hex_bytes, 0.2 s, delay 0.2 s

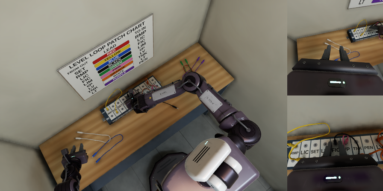R -163 1248 501, -41 69 59, 82 0 57, 21. L -399 1082 156, -19 70 69, 96 0 26, 29. Base. Camera 1319, -5 93 38, 100 5 0

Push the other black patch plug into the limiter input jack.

8098825DB7B16C9754BC08008047FC800800800BD5800800800
